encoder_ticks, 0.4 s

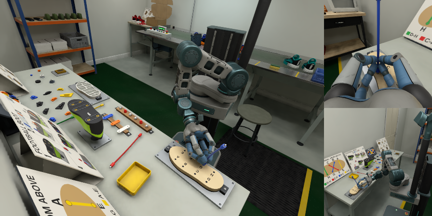R joints -72 120 59 129 -72 5 34, 498 215 74, 60 74 -31, 41 -62 -67, 10, tips 0 -15 157, 15 0 157, 0 14 157, -14 0 157. Torso joints 578. Base. Camera 982 288 609, -70 -43 -57, -56 82 7
1230,3411,2718,3520,1234,2110,2432,10,0,-15,157,15,0,157,0,14,157,-14,0,157,578,0,0,2048

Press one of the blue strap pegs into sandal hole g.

1235,3418,2743,3509,1242,2115,2417,0,0,-7,153,3,0,151,0,4,151,-4,0,151,577,0,0,2048
